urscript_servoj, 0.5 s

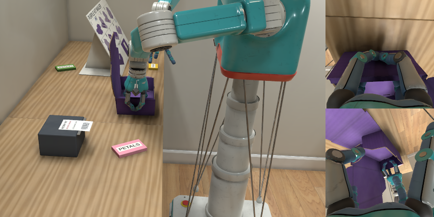R joints 61 63 -76 125 -102 42 148, 368 -115 927, 9 59 -80, -29 79 55, 76, tips 0 -42 120, 90 0 114, 0 48 123, -83 0 118. L joints 78 43 -98 105 -105 61 132, 410 151 832, 5 -3 -100, 65 76 1, 13, tips 0 6 121, 6 0 121, 0 -20 119, -21 0 119. Torso joints 481. Base. Camera 282 1343 1433, 2 -89 -45, -100 -5 6
servoj([1.0683, 1.1011, -1.3181, 2.1870, -1.7809, 0.7369, 2.5870]) # right
rq_move(102) # right
set_thumb([0.000, -0.042, 0.120]) # right
set_index([0.090, 0.000, 0.114]) # right
set_middle([0.000, 0.048, 0.123]) # right
set_ring([-0.083, 0.000, 0.118]) # right
servoj([1.3642, 0.7571, -1.7125, 1.8387, -1.8353, 1.0622, 2.3015]) # left
rq_move(229) # left
set_thumb([0.000, 0.006, 0.121]) # left
set_index([0.006, 0.000, 0.121]) # left
set_middle([0.000, -0.020, 0.119]) # left
set_ring([-0.021, 0.000, 0.119]) # left
set_torso([0.481])
set_base([0.000, 0.000, 0.0000])

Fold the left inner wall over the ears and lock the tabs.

servoj([1.1582, 1.0264, -1.3246, 2.2187, -1.8622, 0.8565, 2.6030]) # right
rq_move(101) # right
set_index([0.095, 0.000, 0.110]) # right
servoj([1.3635, 0.7580, -1.7125, 1.8386, -1.8356, 1.0611, 2.3004]) # left
rq_move(255) # left
set_thumb([0.000, -0.006, 0.113]) # left
set_index([-0.014, 0.000, 0.107]) # left
set_middle([0.000, -0.013, 0.116]) # left
set_ring([-0.013, 0.001, 0.116]) # left
set_base([0.000, 0.000, 0.0002])
